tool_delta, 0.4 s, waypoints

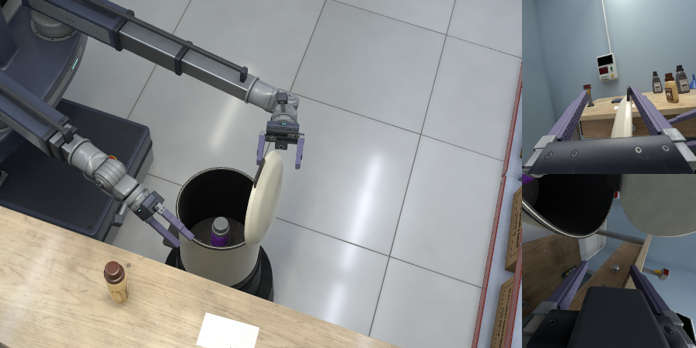R -83 1520 633, 75 42 -52, 40 -90 -16, 80. L 144 1334 762, -13 -36 -92, -99 8 11, 80. Camera 2340, 7 88 48, 100 -8 0

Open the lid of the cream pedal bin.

R500500500 L492468480492494484490
